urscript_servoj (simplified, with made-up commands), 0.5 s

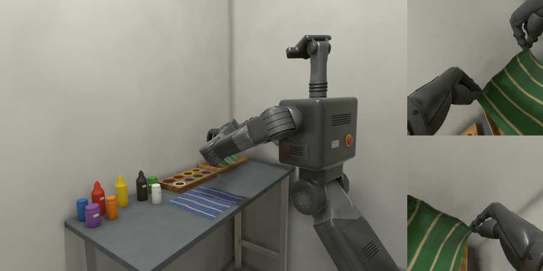R joints 47 13 -14 80 20 -55 3, 703 -186 167, 48 10 -87, 85 16 49, 0, tips 8 48 124, 21 46 124, 10 56 129, -13 47 121, -28 49 109. L joints 64 11 -63 85 1 -74 64, 645 -1 167, 50 0 -87, -87 0 -50, 0, tips 16 -43 124, 23 -51 126, 4 -45 124, -12 -43 120, -27 -48 110. Torso joints 322. Base. Camera -509 917 448, 80 -58 -16, -59 -80 -3
right: servoj([0.8186, 0.2207, -0.2462, 1.3963, 0.3435, -0.9647, 0.0440])
right: rq_move(255)
right: set_thumb([0.008, 0.048, 0.124])
right: set_index([0.021, 0.046, 0.124])
right: set_middle([0.010, 0.056, 0.129])
right: set_ring([-0.013, 0.047, 0.121])
right: set_little([-0.028, 0.049, 0.109])
left: servoj([1.1112, 0.1936, -1.1064, 1.4893, 0.0173, -1.2829, 1.1114])
left: rq_move(255)
left: set_thumb([0.016, -0.043, 0.124])
left: set_index([0.023, -0.051, 0.126])
left: set_middle([0.004, -0.045, 0.124])
left: set_ring([-0.012, -0.043, 0.120])
left: set_little([-0.027, -0.048, 0.110])
set_torso([0.322])
set_base([0.000, 0.000, 0.0000])

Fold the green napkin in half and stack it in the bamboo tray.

right: servoj([0.8840, 0.2204, -0.3292, 1.2049, 0.3657, -0.8190, 0.0611])
right: rq_move(254)
right: set_thumb([0.020, 0.081, 0.106])
right: set_index([0.019, 0.029, 0.115])
right: set_middle([0.005, 0.039, 0.120])
right: set_ring([-0.013, 0.048, 0.121])
right: set_little([-0.028, 0.050, 0.109])
left: servoj([1.1091, 0.1754, -1.1080, 1.3411, 0.0049, -1.1499, 1.1134])
left: set_thumb([0.020, -0.077, 0.106])
left: set_index([0.019, -0.030, 0.116])
left: set_middle([0.005, -0.038, 0.120])
left: set_little([-0.027, -0.049, 0.110])
